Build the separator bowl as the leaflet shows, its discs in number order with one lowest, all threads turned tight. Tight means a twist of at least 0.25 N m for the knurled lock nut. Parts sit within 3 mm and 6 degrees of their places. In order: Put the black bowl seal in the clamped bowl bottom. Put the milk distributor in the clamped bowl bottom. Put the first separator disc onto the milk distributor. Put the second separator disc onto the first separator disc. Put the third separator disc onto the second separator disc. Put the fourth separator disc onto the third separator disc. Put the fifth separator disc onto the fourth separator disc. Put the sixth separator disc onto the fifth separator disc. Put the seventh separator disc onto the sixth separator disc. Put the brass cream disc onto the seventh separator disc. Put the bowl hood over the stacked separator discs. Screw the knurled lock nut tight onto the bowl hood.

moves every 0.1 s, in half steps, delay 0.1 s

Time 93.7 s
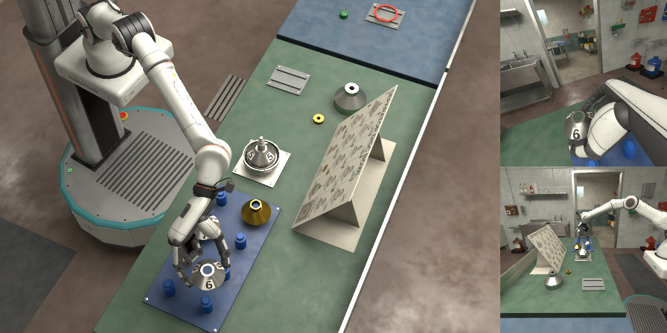C555 R463874434534573440414498449055t522514677i521617678m509564590r486561580l469559572e411799573

R530480602500484500500t500504500i500496500m500499504r500499503l501498503
R532494603503484500500t500505500m500499504r500499503l501499503
R532500603503484500500t500506500i500494500
R530500605502484501500t500507500
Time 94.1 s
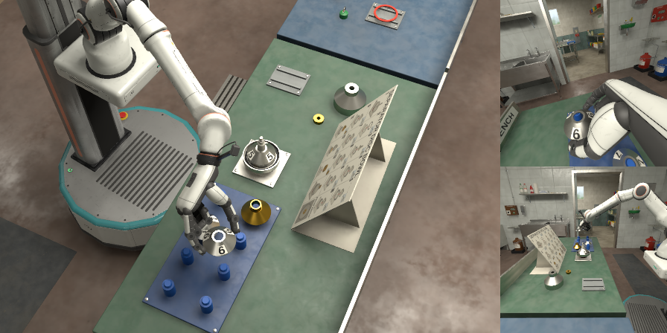C555 R470871455541572444421498439055t521514677i521617678m509563594r486560584l469558576e407785587

R530500605502484501500m500500499r500500499l500500499
R530502602503484500500
R530502602503484500500i501493500m500501498
R530502602502484501500
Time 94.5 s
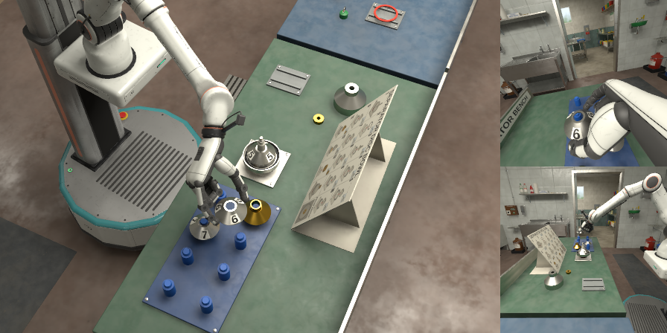C555 R477871478547572449428498430055t521514677i521618678m509563593r486559583l469558575e404776599

R532500603502484501500r500501499
R533502601503484500500l501501499
R531500600503482500500m500500499
R530502602503482500500
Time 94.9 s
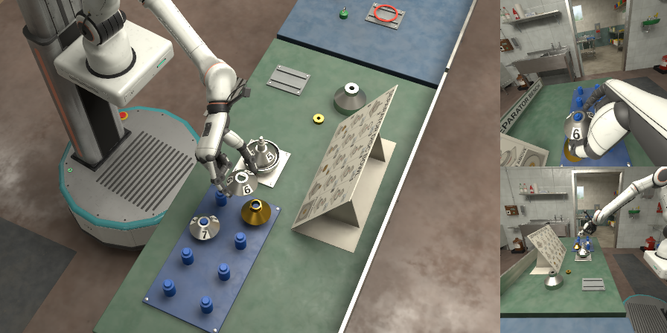C555 R484871500552573455437498423055t521514677i521617678m509564592r486560582l469559574e400771609

R530500602503484500500
R532500603501486498500
R532500603500488500500
R530506599502492501500
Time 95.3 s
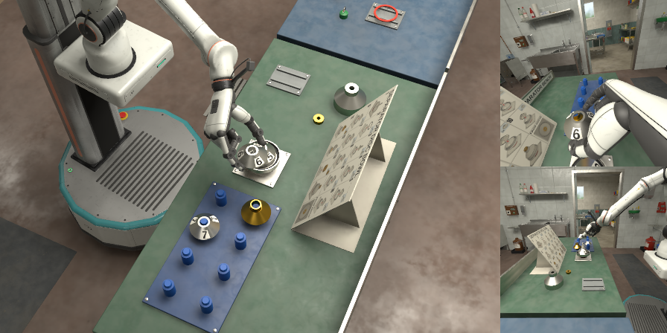C555 R490871523556572460445497417055t521514677i521617678m509563591r486560582l470559574e396768618

R529514590503494500500
R523532568
R513558538
R505570514
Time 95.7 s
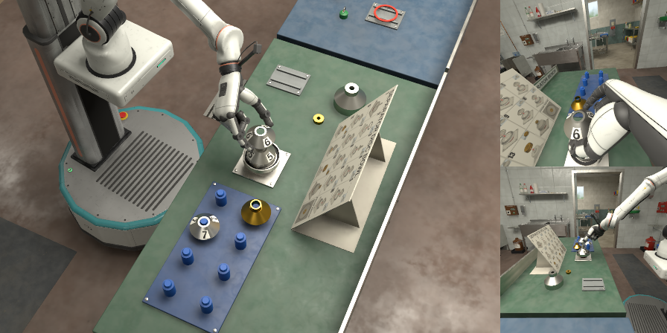C555 R495878537557573462446498416055t521514677i521617678m509563591r486560582l470559574e400768621

R500564503
R497538500
R497514500
hold
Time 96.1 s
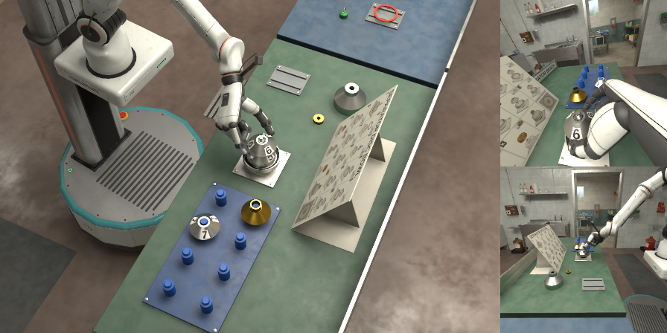C555 R496887538558573462447498415055t521514677i521617678m509563591r486560582l470559574e405771618

hold
R497498500
hold
R496500499
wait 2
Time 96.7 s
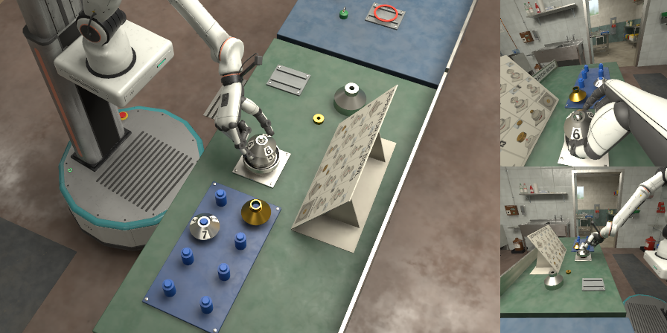C555 R495887537558573463447498415055t521514677i521617678m509563591r486560582l470559574e405771618

hold
R497516500
R496534499
R496538499
R497528500
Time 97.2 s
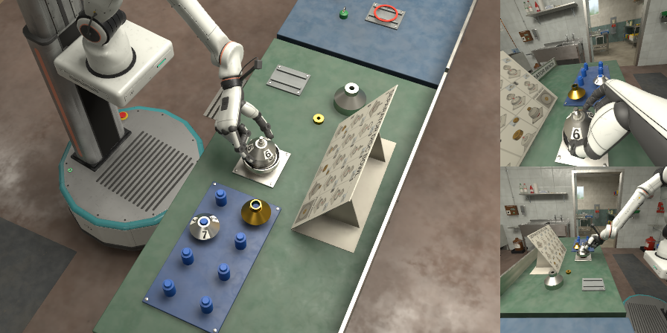C555 R495893537558573463447498415055t521514677i521617678m509563591r486560582l470559574e409773617

R497516500
hold
hold
hold
R497496500t500504500i500497500
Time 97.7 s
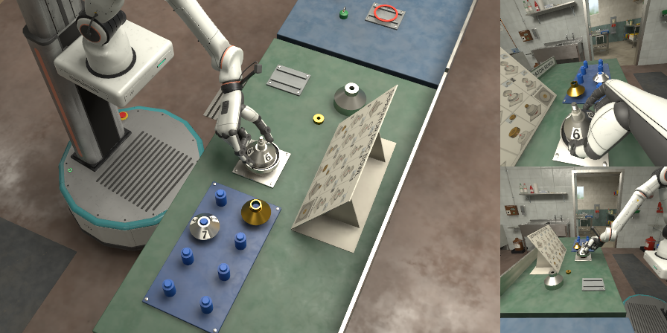C555 R495895537558573462447498415055t521514677i521617678m509563591r486560582l470559574e410774616

Rt499500500i500499500
R497496500t500499500i500501500
R495494504t500498500i500502500
R476486514t500498500i500502500
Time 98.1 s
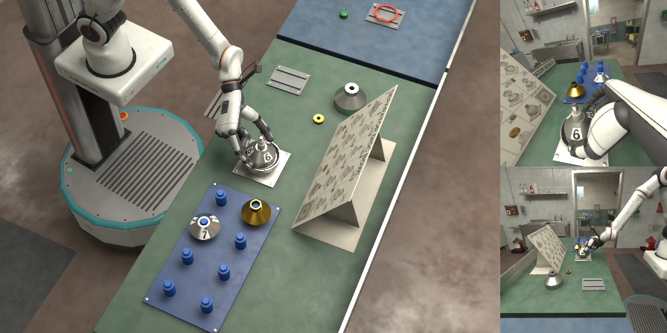C555 R495895537558573463447498415057t521512677i521619678m509563591r486560582l470559574e410773617

R453480524t500497500i500504500m500500501r500499501l500499501
R429476516t500494500i500507500m500499507r500499503l500500504
R415478495500500497500m500498510l500499505
R414488461498502496500m500499510r500496505l500499505
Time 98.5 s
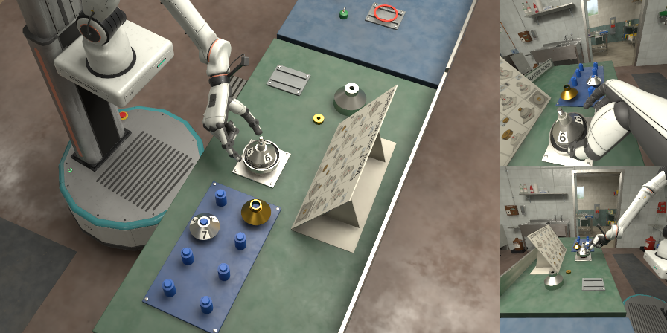C555 R481890540558572462447499415065t521507677i521626678m509562598r486559585l469558577e398768620

R420498433496502495500m500500506r500496505l500499504
R428508416496502495500m500500504r500498505
R436512413496502495500r500500503l500500502
R438512407495502494500r500500502l501500502
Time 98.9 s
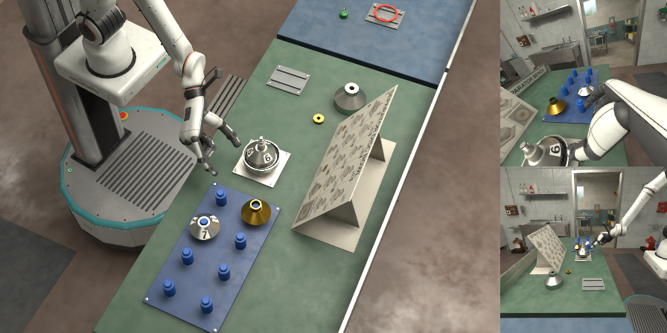C555 R466891523562568461447499415067t521506677i521626678m509562605r486556590l469557582e393767615

R438512407495502494500r500501502
R438512407494504495500r500501502l501499501
R440512408494504495500l500499501
R441512409495504496500r500501502l500499501
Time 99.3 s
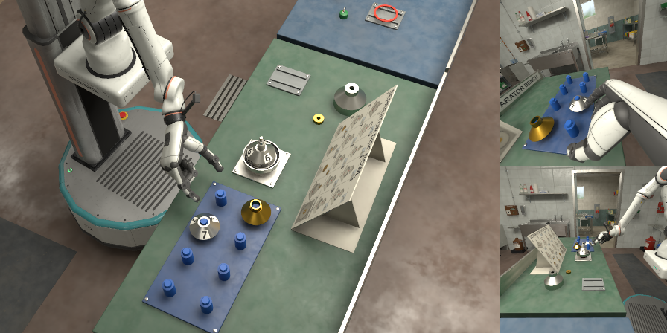C555 R454894503565564459447499415067t521506677i521626678m509562605r486557593l470556583e392770604

R445512411496504495500
R456508430
R467506451
R484500475497502500500
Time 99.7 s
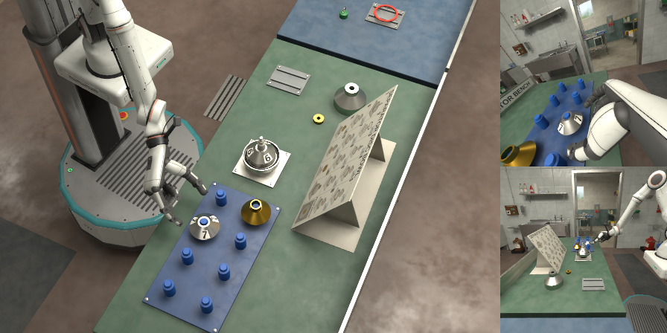C555 R444896487566562458446500416067t521506677i521626678m509562605r486557594l470556584e390774594

hold
R500496500
hold
hold
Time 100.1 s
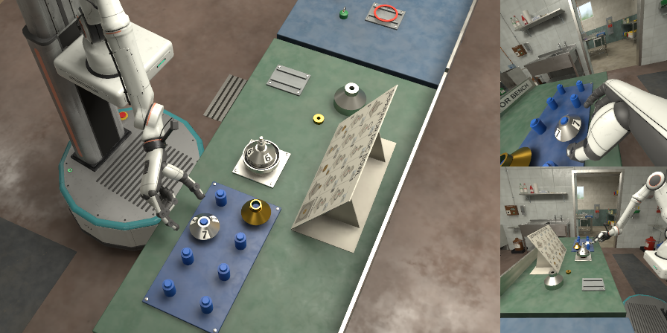C555 R443896486566562457446499416067t521506677i521626678m509562605r486557594l470556584e390774593

hold
R502498501
R503498502
hold
hold
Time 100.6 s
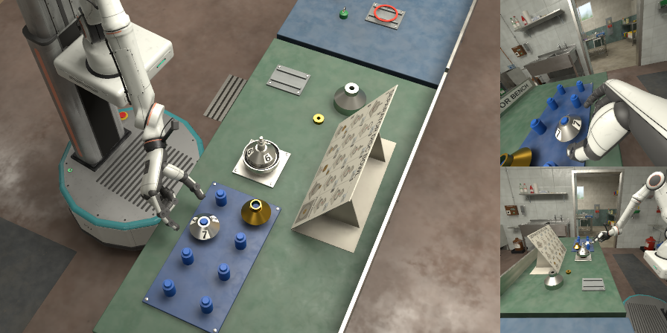C555 R444896486566562457445499416067t521506677i521626678m509562605r486557594l470556584e391774593

hold
R516510489
R533522477
R539530472
R535526474499500502500
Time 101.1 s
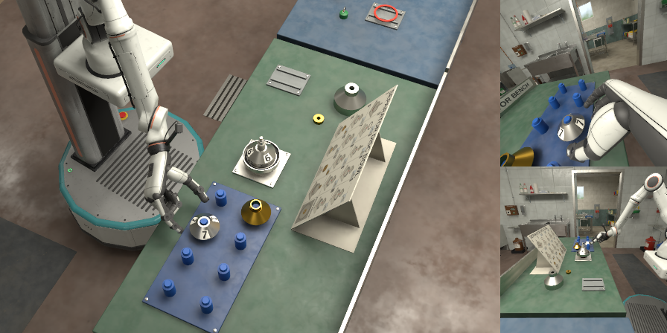C555 R449900483566562457446499416067t521506677i521626678m509562605r486557594l470556584e395778588

R528520481
R521514486
R511506493
hold
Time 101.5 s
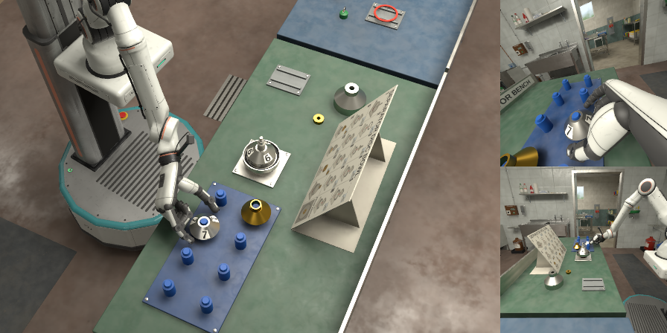C555 R455904478565562457446499416067t521506677i521626678m509562605r486557594l470556584e399782584

hold
hold
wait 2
R496496502
hold
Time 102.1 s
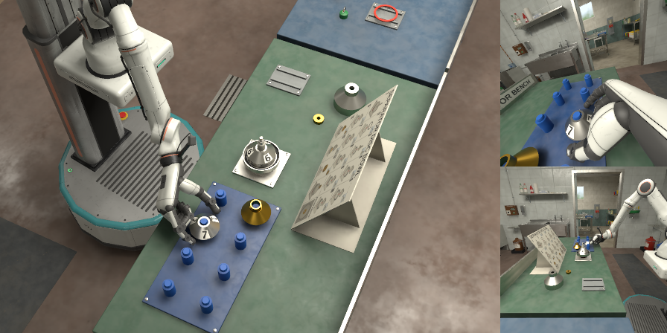C555 R455904478565562456446498416067t521506677i521626678m509562605r486557594l470556584e399782585

hold
hold
R500500503t500505500i500496500
hold
R500500503498500499500t500505500i500495500
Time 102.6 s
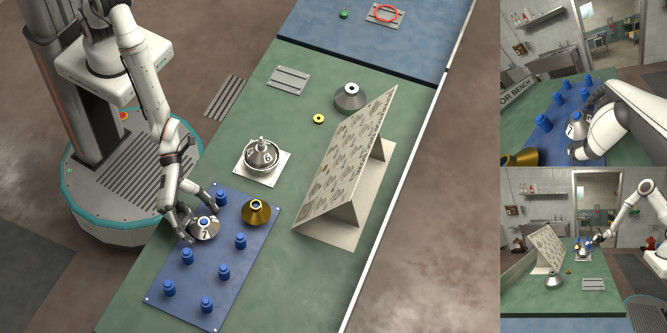C555 R455904479565562456446498416062t521509677i521623678m509562605r486557594l470556584e399782585

R499498502t500504500i500495500
Rt500504500i500495500
Rt500501500i500499500
Rt500504500i500496500m500500499r499500498
Rt501508500i501492500m500500496r499500496l501500496
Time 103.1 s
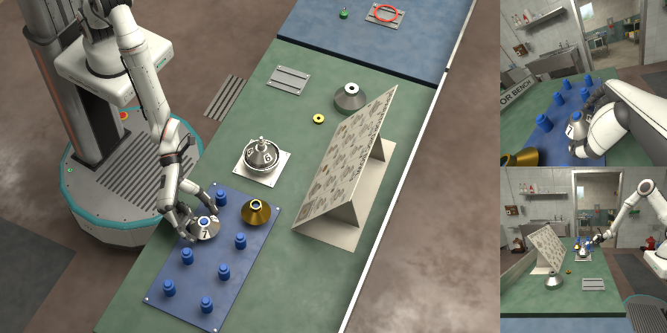C555 R455904479565562456446498416056t521513677i521619678m509562605r486557594l469556584e399782584

Rt501510500i501490500m500499495r500500496l501501496
Rm500500495r500500496
Rt500511499i500490499m500500495r500500496l501501497
Rm500500496r500500496l501501497
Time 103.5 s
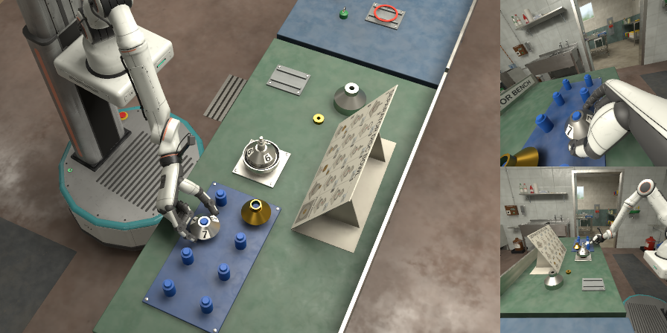C555 R455904479565562456446498416054t521514677i521617678m509561598r486557589l470557580e399782584

Rm500500496r500501496l500501497
Rt501508500i501492500m500500496r500501496l500501497
R499494502t501505500i501495500m500500496r500501496l500501497
R499470502t501504500i501496500m500502498r500501497
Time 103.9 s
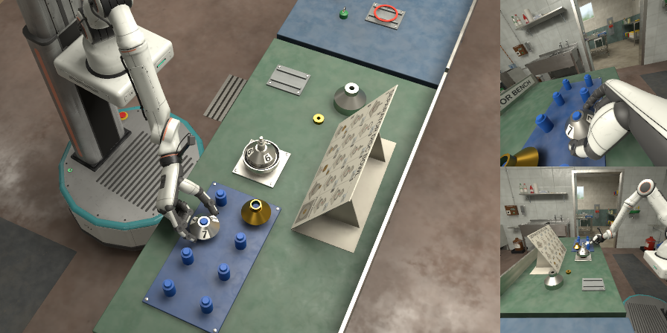C555 R455904479565562456446498416054t521514676i521618678m509561593r486558583l469558575e399782584

R500442503t500503500i500497500m500501501r499501500l500499501
R501414506m500501503r499501502l501499502
R504400511t500505500i500495500r500500503
R512396520t500507500i501493500m500500501r500500501
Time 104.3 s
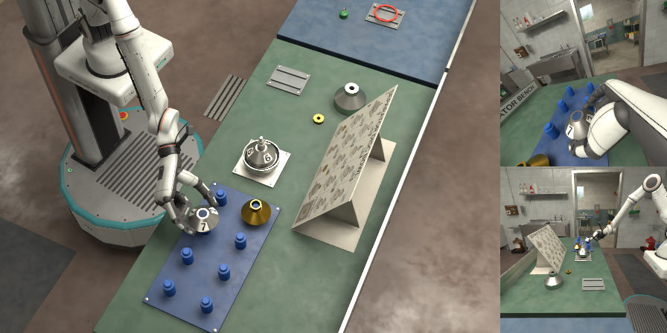C555 R455887479565561456445498416055t521514676i521618678m509563595r486559585l470558577e393774595

R523404533500498500500t500508500i501492500m500500498r500501498l500500499
R537424554m500500497r500501497l500501497
R549444571m500501497r500501497
R556472581501498498500t500507500i500493500
